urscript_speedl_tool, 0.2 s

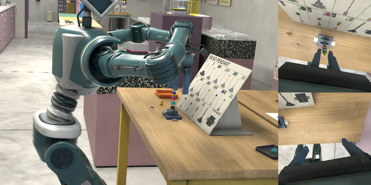R 161 329 1504, 0 100 -1, 36 -1 -93, 110. L 179 395 1807, -1 100 0, 19 0 -98, 24. Base. Camera 1383, 1 23 97, 100 -6 0

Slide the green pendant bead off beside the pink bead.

speedl(in_tool([0.000, 0.000, 0.000, 0.00, 0.00, 0.00]), a=5) # right
rq_move(0) # right
speedl(in_tool([0.000, -0.001, 0.002, 0.00, 0.00, 0.00]), a=5) # left
rq_move(200) # left
set_base([0.000, 0.000, 0.00])
